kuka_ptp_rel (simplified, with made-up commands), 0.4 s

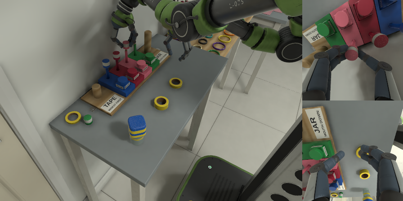R joints -18 -6 117 -12 -72 -162, 468 -117 113, 0 0 -100, -100 -1 0, 38, tips 0 -28 145, 12 27 146, -12 27 146. L joints -28 45 47 -36 -90 -93, 673 -28 138, -3 -6 -100, 50 87 -6, 19, tips 0 18 144, 12 -18 146, -12 -17 146. Torso joints 748. Base. Camera 135 650 689, 35 -59 -72, -84 -53 3

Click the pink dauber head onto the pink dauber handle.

R: PTP_REL {A1 0.03, A2 0.06, A3 -0.07, A4 0.02, A5 0.00, A6 -0.02}
R: GRIP(37.2)
L: PTP_REL {A1 0.00, A2 0.65, A3 -3.52, A4 -0.05, A5 2.29, A6 1.70}
L: GRIP(3.6)
